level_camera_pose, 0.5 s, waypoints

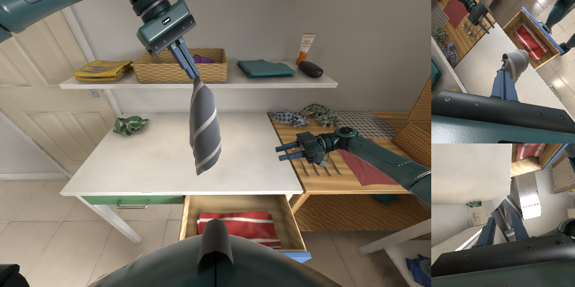R 240 411 387, -94 35 0, 0 -1 -100, 33. L -57 128 395, 47 88 0, -72 38 -58, 2. Base. Head 0 43. Camera 1403, 0 68 73, 100 0 0
R560603347406535500500499400033 L486532349547588500428538442002 B500500500 E500500

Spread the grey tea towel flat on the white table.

L486532349547588500428538442000 E501499
